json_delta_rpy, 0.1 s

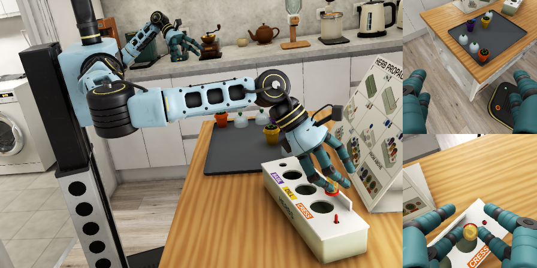R 500 -652 1010, 42 -41 -81, -70 -71 -1, 36, tips 19 -26 131, 19 26 131, -19 16 131, -19 -15 131. L 406 320 1139, 36 -66 -66, -86 -51 3, 112, tips 19 66 131, 19 -66 131, -19 -66 131, -19 66 131. Camera 160 -1163 1385, 15 91 -39, 96 -22 -15

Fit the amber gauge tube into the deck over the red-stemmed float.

{"right": {"position": {"x": -0.6, "y": -4.4, "z": -4.8}}}
